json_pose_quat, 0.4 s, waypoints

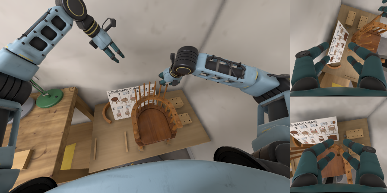R 484 -184 514, 48 -3 -88, -6 -100 0, 19, tips 19 -18 131, 19 18 131, -19 18 131, -19 -18 131. L 601 65 615, 18 -44 -88, -93 -37 0, 42, tips 18 29 131, 19 -29 131, -19 -29 131, -19 29 131. Base. Head -8 54. Camera 127 -11 895, 58 -8 -81, -14 -99 0
{"right": {"position": [0.484, -0.184, 0.514], "rotation": [0.007, 0.969, -0.030, 0.247], "gripper": 0.019, "thumb": [0.019, -0.018, 0.131], "index": [0.019, 0.018, 0.131], "middle": [-0.019, 0.018, 0.131], "ring": [-0.019, -0.018, 0.131]}, "left": {"position": [0.601, 0.065, 0.615], "rotation": [0.136, 0.802, -0.545, 0.204], "gripper": 0.042, "thumb": [0.018, 0.029, 0.131], "index": [0.019, -0.029, 0.131], "middle": [-0.019, -0.029, 0.131], "ring": [-0.019, 0.029, 0.131]}, "base": [0.000, 0.000, 0.000], "head": [-0.139, 0.948]}

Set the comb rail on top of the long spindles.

{"right": {"position": [0.539, -0.139, 0.544], "rotation": [0.008, 0.969, -0.029, 0.246], "gripper": 0.020}, "left": {"position": [0.585, 0.040, 0.616], "rotation": [0.136, 0.802, -0.547, 0.199], "thumb": [0.018, 0.030, 0.131], "index": [0.019, -0.030, 0.131], "middle": [-0.019, -0.030, 0.131], "ring": [-0.019, 0.030, 0.130]}, "head": [-0.131, 0.950]}
